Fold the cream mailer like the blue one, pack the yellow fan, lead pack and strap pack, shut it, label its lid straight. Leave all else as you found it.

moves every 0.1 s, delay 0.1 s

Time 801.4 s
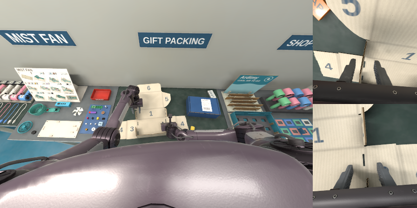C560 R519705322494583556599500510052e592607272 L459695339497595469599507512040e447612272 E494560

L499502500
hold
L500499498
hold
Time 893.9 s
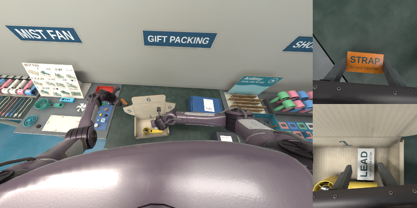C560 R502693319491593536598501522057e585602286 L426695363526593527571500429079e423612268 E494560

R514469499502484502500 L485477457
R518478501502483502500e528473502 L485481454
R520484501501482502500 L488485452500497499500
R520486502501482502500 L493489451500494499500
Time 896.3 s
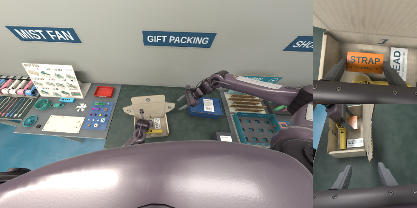C560 R538659337444583494490500600057e613566284 L477699318496593538600500509079e433624224 E494560

L499516500
L500506500
hold
R499499498 L499499499
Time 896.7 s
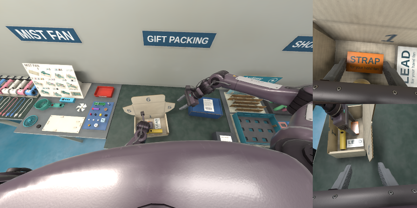C560 R538659337444583495491500600057e613566284 L477707318496593537600500509079e436624226 E494560

hold
hold
L499500499
L498501500
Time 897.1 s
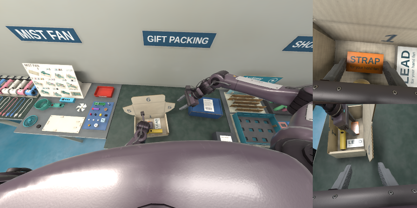C560 R538659337444583495491500600057e614566284 L477707318496593537600500509079e437624226 E494560

L498501501
hold
hold
hold
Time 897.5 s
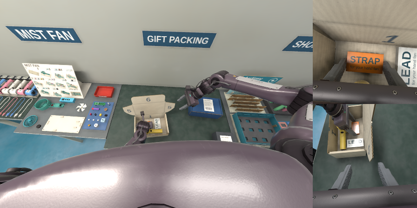C560 R538659337444583495491500600057e613566284 L477708319496593537600500509079e437624226 E494560

L499500499500500500511
hold
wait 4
L499499499
hold
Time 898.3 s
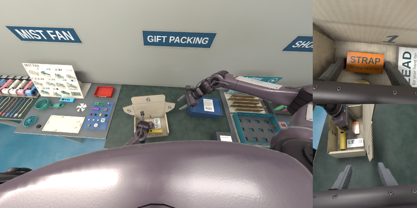C560 R538659337444583495491500600057e613566284 L477708319496593537600500509090e437624226 E494560

Le491500506
Le478498514
R498499499 L499499500e472496520
Le473495523
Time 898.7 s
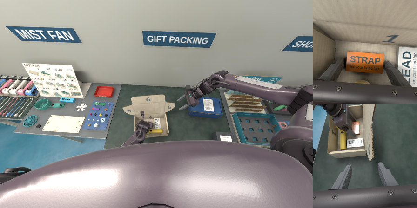C560 R538659337444583495491500600057e613566284 L477708319496593537600501509090e432624229 E494560

Le475494524
Le477493524
Le480491525
L500499499500500499500e483490526
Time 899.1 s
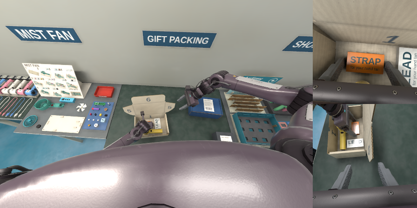C560 R538659337444583495491500600057e614566284 L477708319496593538600501509090e420621239 E494560

Le485489527
L500500499e488489527
Le491488528
L499497499e491488525
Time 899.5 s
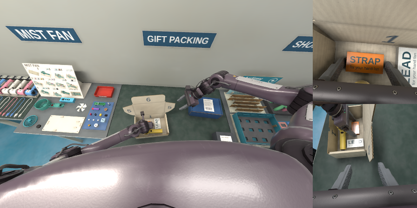C560 R538659337444583495491500600057e614566284 L477708319497593538600500509090e412615254 E494560

L498485497500503500500e488490513
L500472496500506499500e485491500
R499499498 L500460495501508498500e481491494
L498453494501510498500e478490491
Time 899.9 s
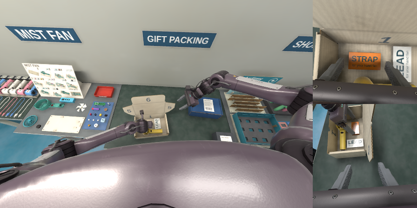C560 R538659336444583495491500600057e614566284 L477700318500592538600499503090e407611256 E494560

L493455494501513498500
L488461495501516498500
L482471495501517498500
L478480496501517498500
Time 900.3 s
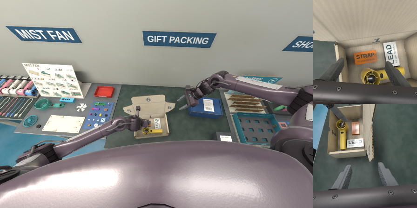C560 R538659337444583495491500600057e614566284 L472680316512592538598496479090e393603251 E494560

L477485497501518497500
L477486496501518497500
L476486497502518497500
L477487497502517497500
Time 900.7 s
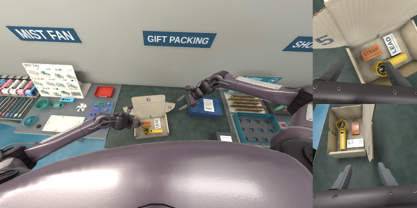C560 R538659337444583495491500600057e614566284 L464674314524590535590493456090e385595248 E494560

L478487496501517498500
L478486496501518498500
L477486497501518497500
L477487497501517497500
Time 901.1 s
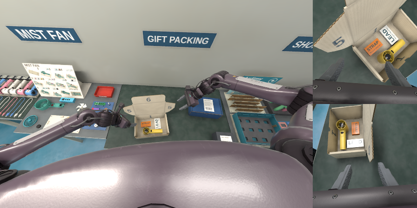C560 R538659337444583495491500600057e614566284 L454668313537588529574491433090e376584244 E494560

L477487497502517498500
L477486496502518498500
L477486496501518497500
L478487500501517497500
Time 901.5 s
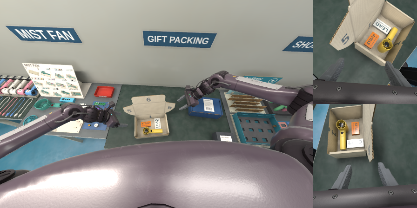C560 R538659337444583495491500600057e614566284 L444662312547586520553491416090e372575242 E494560

L483490508501517498500
L487493518501517498500
L492497528501518498500e512512535
L495499532501517498500
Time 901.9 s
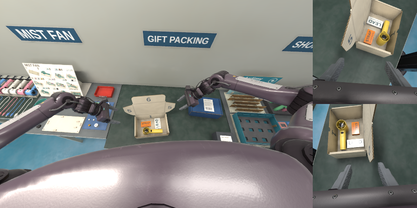C560 R538659337444583495491500600057e614566284 L436659318554584508529490405090e372574246 E494560

L497499529501514498500
L498499519501510499500
L499498508501505500500
L500499501
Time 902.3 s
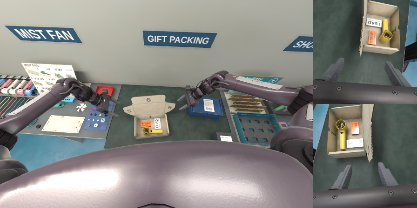C560 R538659336444583495491500600057e614566283 L435658329556583498510491401090e379577260 E494560

L500500498500500500500
hold
hold
hold
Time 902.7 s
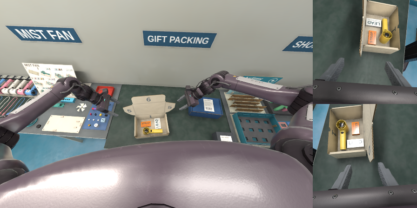C560 R538658336444583495491500600057e614566284 L435658329556583498509491401090e379578262 E494560

hold
L501499499
hold
L501499498
hold
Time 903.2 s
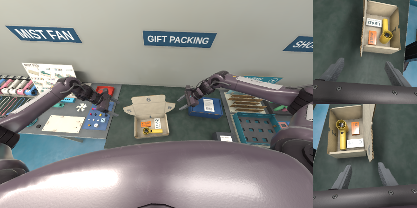C560 R538659336444583495491500600057e614566284 L435658329556583498509491401090e379578262 E494560

hold
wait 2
Re498509499
Re498514497
Re498514496
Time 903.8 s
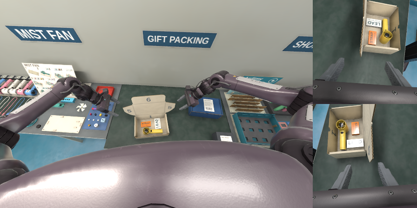C560 R538659336444583495491500600057e614569282 L435659329556583498510491401090e379578262 E494560

Re497514497
Re497513497
hold
hold
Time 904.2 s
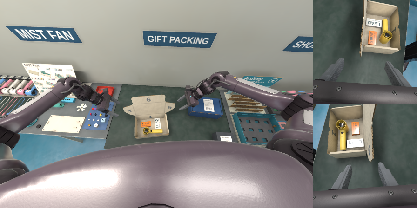C560 R538659336444583495491500600057e614573281 L435659329556583498510491401090e379578262 E494560

hold
R498502502497500500483 L502501500499500500460
R496505505494499500500 L505504501498500500460
R493508507492499499500 L508509502498500500460
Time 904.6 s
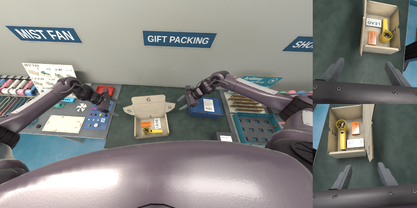C560 R538659337444583493491502600057e613573282 L436659330556583498510491401090e380578263 E494560

R491511506492500499500 L510513502498500500500
R489515501495500499500 L511516500499500500460
R488517497 L513517498500500500469
R489517494 L513516496
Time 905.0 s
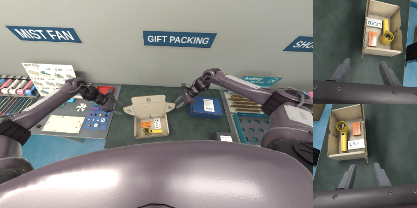C560 R534664339445582484490513599040e605577289 L440665330556582495509488401057e383581265 E494560

R490514495 L511514497
R495509496 L506508498
hold
R500499500
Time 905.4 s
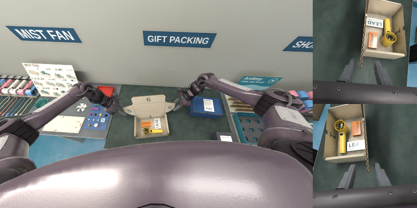C560 R530671338445582484490513599040e602581291 L444671330557582495509488401040e386584267 E494560

hold
hold
hold
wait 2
R501499499
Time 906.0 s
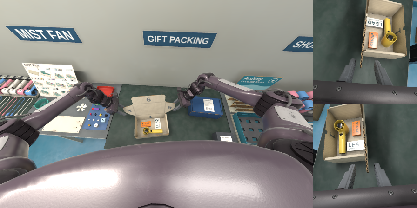C560 R530671338445582484490513599040e602581290 L444671330556582495509488401040e386584267 E494560

hold
hold
hold
R500499499500500500460 L500500499500500500460
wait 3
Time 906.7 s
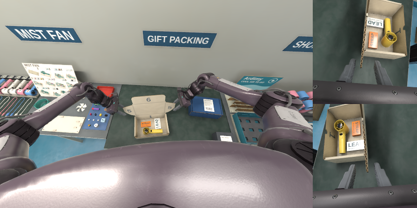C560 R530670338445582484490513599040e602581290 L444671330556582495509488401040e386584267 E494560

hold
hold
hold
hold
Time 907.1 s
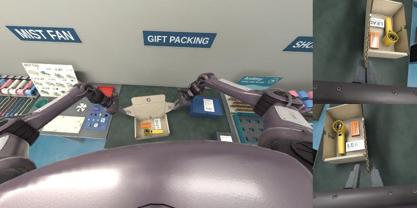C560 R530670338445582484490513599013e602581290 L444671330557582495509488401002e386584267 E494560

hold
hold
R500500497501502500500 L501499497501498500500
R500499494502506500500 L502499494502494500500
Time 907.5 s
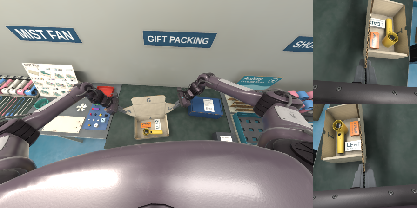C560 R530671338445582484490512599002e602581290 L444671330556582495510488401002e386584267 E494560

R499499490503511500500 L503499491503489500500
R499500487504514500500 L504499489504486500500
R498501486504516501500 L505500487504484500500
R497501487504517501500 L506500487504483500500
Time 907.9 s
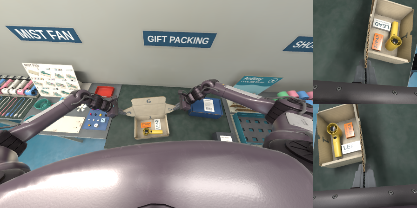C560 R530670335445583499508507599002e609581283 L445671327554584510527493404002e381584258 E494560

R496501487503517501500 L506500488504482500500
R496501487503517501500 L507500489504483499500
R496501487504517501500 L507501489504483499500
R496501487504517501500 L507500489504483499500
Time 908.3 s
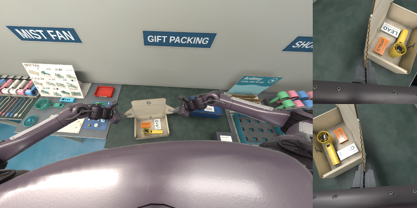C560 R529670330447583519534500594002e616580273 L446671322548583529552500414002e376582245 E494560

R496501488504517501500 L507500489504483499500
R495501489503517502500 L508501491504483499500
R494502490503517502500 L509501492504483499500
R493502490503517502500 L509501492503483498500
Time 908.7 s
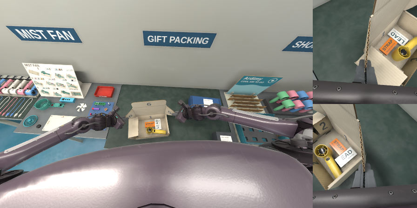C560 R528671326454581537558496581002e619580266 L449671318538581545572504431002e374581238 E494560

R492502490503517502500 L509501492503483498500
R492502490503517502500 L510502493504483498500
R492502491503516503500 L510502493504483498500
R492502491503516503500 L510501493504483498500
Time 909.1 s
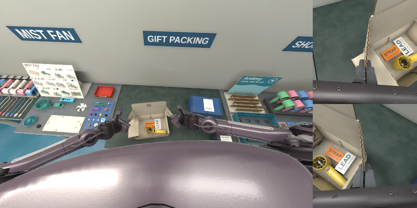C560 R525672322464578551578495563002e618584262 L452672315525578557588505453002e376585234 E494560

R492503491504516503500e488521496 L510502494505483498500e513520495
R492504491504516504500e484524496 L510504494505484497500
R491505492505516504500e480528495 L510504495506484497500
R491505492505516504500 L510505495506484497500
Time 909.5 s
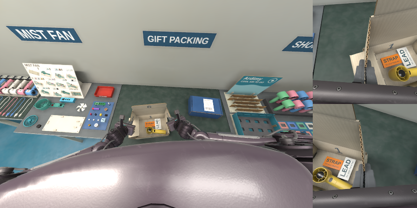C560 R522673319476573564591495540002e613593260 L456673313511573567597505478002e382594231 E494560

R491506492505515505500 L510505494507484496500
R492508492507514505500 L510508494508484496500
R493511492509513505500 L509510494510486497500
R494514492511511505500 L508513494513488497500
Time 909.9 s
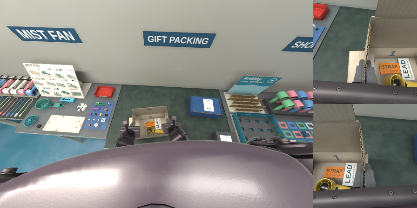C560 R518674317489565575599498516002e601607257 L460674311497566575600502503002e394607229 E494560

R496517492514508505500 L506516494515491498500
R498521492518505504500e474519478 L503521494518495500500
R500525493519501502500e476517474 L500525494519499502500
R502531492519497500500e477514474 L498530492519503504500e524512489
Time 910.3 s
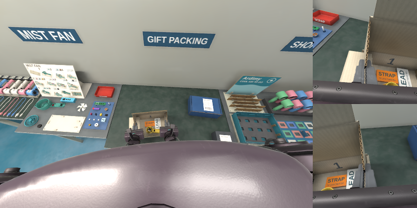C560 R516676316495544590600503504003e586617250 L462676311487544589599497516003e408617227 E494560

R499501503499500500500e501500501 L499502503499500500500e499499500
hold
hold
hold
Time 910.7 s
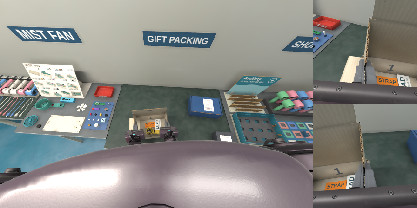C560 R516675315496543590600502504002e587617248 L462675310486544589599498517002e409617225 E494560

hold
R499503499498500501510
hold
hold
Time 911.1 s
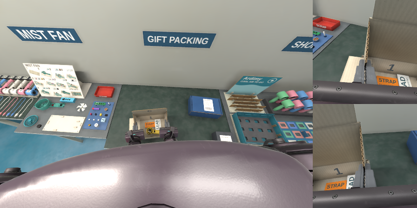C560 R516675316496543590600502503002e586617248 L462675311486544589599498517002e409617225 E494560

hold
hold
hold
R499500500
